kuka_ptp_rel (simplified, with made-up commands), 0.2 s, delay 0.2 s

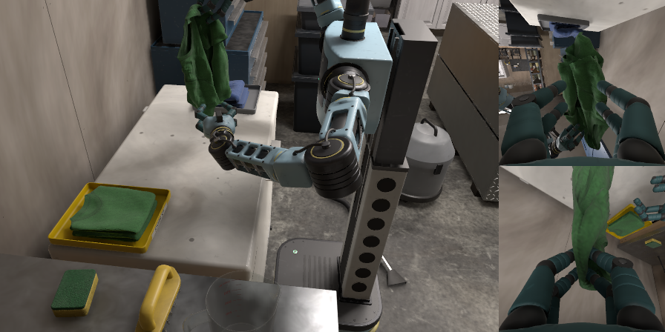R joints 154 26 -109 100 -64 67 127, 468 -10 448, 63 23 -74, -51 85 -17, 0, tips 18 -6 132, 19 10 132, -19 9 132, -19 -8 132. L joints 93 87 -115 126 11 33 -30, 419 134 215, 33 -94 -4, 94 33 -1, 42, tips 19 29 131, 19 -29 131, -19 -30 131, -19 29 131. Torso joints 696. Base. Camera 193 1132 764, 10 -80 -59, -99 -13 1

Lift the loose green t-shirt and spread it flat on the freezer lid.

R: PTP_REL {A1 -0.65, A2 0.12, A3 0.79, A4 0.06, A5 -0.89, A6 0.59, A7 0.57}
L: PTP_REL {A1 -0.07, A2 -0.16, A3 0.02, A4 -0.13, A5 0.20, A6 0.00, A7 -0.21}
L: GRIP(41.9)
